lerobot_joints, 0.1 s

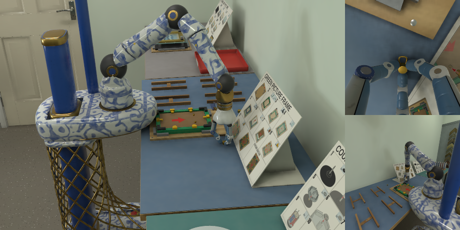R joints 3 48 -30 100 34 41 -42, 495 -203 16, 0 0 -100, 99 -16 0, 14, tips 0 -14 147, 13 8 147, -13 8 147. Torso joints 588. Base. Camera 217 -1694 901, 4 89 -45, 100 -7 -4
{"j1.pos": 2.7, "j2.pos": 47.9, "j3.pos": -30.1, "j4.pos": 100.3, "j5.pos": 34.3, "j6.pos": 41.0, "j7.pos": -41.8, "grip.pos": 10, "thumb_x.pos": 0.0, "thumb_y.pos": -14.5, "thumb_z.pos": 146.8, "index_x.pos": 13.1, "index_y.pos": 7.6, "index_z.pos": 146.9, "middle_x.pos": -13.5, "middle_y.pos": 8.0, "middle_z.pos": 146.9, "t1.pos": 588.2, "forward.pos": 0.0, "left.pos": 0.0, "turn_left.pos": 0.0}

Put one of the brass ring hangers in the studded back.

{"j1.pos": 2.6, "j2.pos": 47.5, "j3.pos": -30.3, "j4.pos": 100.3, "j5.pos": 34.1, "j6.pos": 41.3, "j7.pos": -41.7, "grip.pos": 0, "thumb_x.pos": 0.0, "thumb_y.pos": -9.8, "thumb_z.pos": 144.7, "index_x.pos": 7.0, "index_y.pos": 4.0, "index_z.pos": 143.8, "middle_x.pos": -7.4, "middle_y.pos": 4.4, "middle_z.pos": 143.9, "t1.pos": 588.3, "forward.pos": 0.0, "left.pos": 0.0, "turn_left.pos": 0.0}
